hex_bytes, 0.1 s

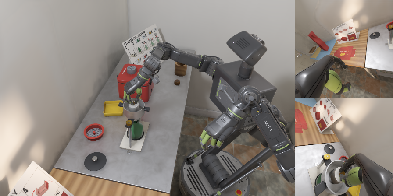R -70 792 905, 1 100 0, -94 1 -34, 5, tips 15 36 124, 23 53 125, 7 60 126, -10 43 56, -22 42 51. L 238 700 569, 0 100 -1, 88 1 48, 44, tips 15 -17 124, 23 -77 125, 6 -76 125, -10 -41 66, -22 -40 59. Base. Camera 1049, 0 65 76, 100 0 0

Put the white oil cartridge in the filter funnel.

80A7F58117E77F47FFFFF800800800800800800800800800800800800800800800800800800800800800889800800800800800800800800800800800800800800800800800800
